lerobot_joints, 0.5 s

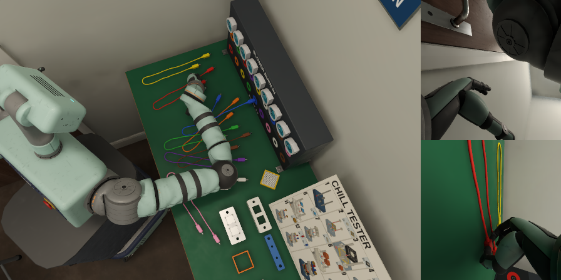R joints 73 50 -60 102 54 -55 5, 631 -80 804, 62 -17 -77, 27 96 1, 3, tips 15 27 90, 16 48 91, 5 37 61. L joints -30 23 -18 144 0 80 27, 238 229 1001, 48 -50 72, -5 -83 -55, 81, tips 13 10 103, 18 -89 104, 3 -90 105. Torso joints 138. Base. Camera 187 -480 1875, 24 20 -95, 63 -78 0
{"right_j1.pos": 72.7, "right_j2.pos": 50.1, "right_j3.pos": -60.3, "right_j4.pos": 102.4, "right_j5.pos": 53.5, "right_j6.pos": -55.0, "right_j7.pos": 5.0, "right_grip.pos": 4, "right_thumb_x.pos": 14.9, "right_thumb_y.pos": 26.7, "right_thumb_z.pos": 90.0, "right_index_x.pos": 16.0, "right_index_y.pos": 48.1, "right_index_z.pos": 91.5, "right_middle_x.pos": 5.0, "right_middle_y.pos": 36.6, "right_middle_z.pos": 60.9, "left_j1.pos": -30.0, "left_j2.pos": 23.4, "left_j3.pos": -17.9, "left_j4.pos": 143.6, "left_j5.pos": -0.1, "left_j6.pos": 79.6, "left_j7.pos": 27.5, "left_grip.pos": 100, "left_thumb_x.pos": 12.8, "left_thumb_y.pos": 10.3, "left_thumb_z.pos": 103.3, "left_index_x.pos": 17.8, "left_index_y.pos": -89.1, "left_index_z.pos": 104.2, "left_middle_x.pos": 3.4, "left_middle_y.pos": -89.6, "left_middle_z.pos": 105.2, "t1.pos": 138.0, "forward.pos": 0.0, "left.pos": 0.0, "turn_left.pos": 0.0}

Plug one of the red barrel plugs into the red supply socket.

{"right_j1.pos": 72.7, "right_j2.pos": 50.1, "right_j3.pos": -60.3, "right_j4.pos": 102.4, "right_j5.pos": 53.5, "right_j6.pos": -55.0, "right_j7.pos": 5.0, "right_grip.pos": 0, "right_thumb_x.pos": 17.9, "right_thumb_y.pos": 48.8, "right_thumb_z.pos": 76.1, "right_index_x.pos": 20.9, "right_index_y.pos": 27.1, "right_index_z.pos": 75.5, "right_middle_x.pos": 5.1, "right_middle_y.pos": 36.6, "right_middle_z.pos": 55.8, "left_j1.pos": -29.9, "left_j2.pos": 23.4, "left_j3.pos": -17.9, "left_j4.pos": 143.6, "left_j5.pos": -0.1, "left_j6.pos": 79.6, "left_j7.pos": 27.5, "left_grip.pos": 100, "left_thumb_x.pos": 12.7, "left_thumb_y.pos": 10.3, "left_thumb_z.pos": 103.3, "left_index_x.pos": 17.8, "left_index_y.pos": -89.0, "left_index_z.pos": 104.3, "left_middle_x.pos": 3.4, "left_middle_y.pos": -89.5, "left_middle_z.pos": 105.3, "t1.pos": 138.0, "forward.pos": 0.2, "left.pos": -0.1, "turn_left.pos": 0.0}
